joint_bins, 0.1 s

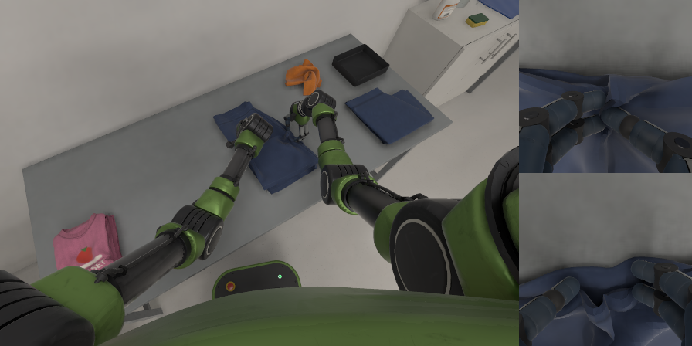R joints 11 29 54 34 -57 133, 673 -266 25, -6 11 -99, -89 -45 0, 46, tips 0 -32 146, 12 31 147, -12 31 146. L joints -34 26 65 -34 -70 -118, 594 -59 63, -1 0 -100, 93 37 0, 0, tips 0 5 141, 12 -8 144, -12 -6 144. Torso joints 698. Base. Camera 96 -13 883, 43 -8 -90, -18 -98 0

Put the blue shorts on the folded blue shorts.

128 128 128 128 128 128 94 128 128 128 128 128 128 128 128 128 128 128 128 128 128 128 0 128 128 128 128 128 128 128 128 128 128 128 128 128
